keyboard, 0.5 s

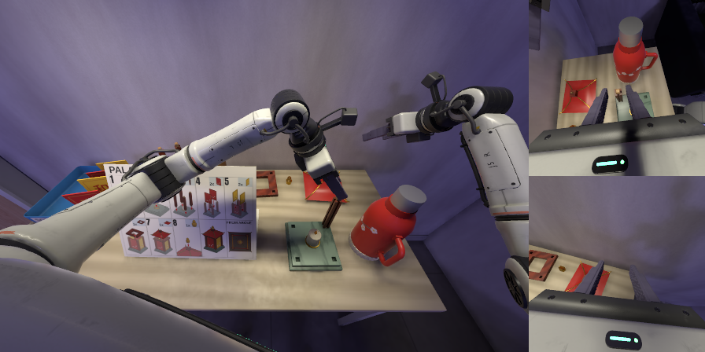R 371 321 505, -9 71 70, 99 0 13, 60. L 195 351 307, 58 81 2, 2 1 -100, 42. Base. Camera 585, 0 71 70, 100 0 0

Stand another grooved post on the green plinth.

L> a66 r68 w26 q6
